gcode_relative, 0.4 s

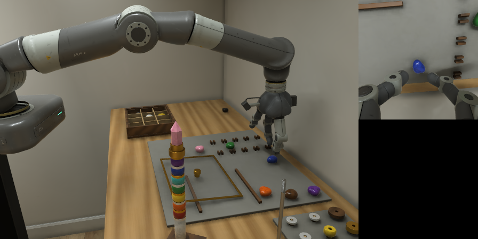R 826 113 80, 4 3 -100, -8 100 3, 33, tips 0 -30 176, 30 125 157, 0 26 178, -30 125 157. Base. Camera 555 -752 486, -3 94 -35, 100 2 -3

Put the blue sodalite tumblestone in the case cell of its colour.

G91 G1 X6.1 Y6.2 Z-30.9 A0.1 B-1.0 C7.1 S41.4
M100 (thumb) 0.0 -3.9 0.1
M100 (middle) 0.0 4.7 0.0
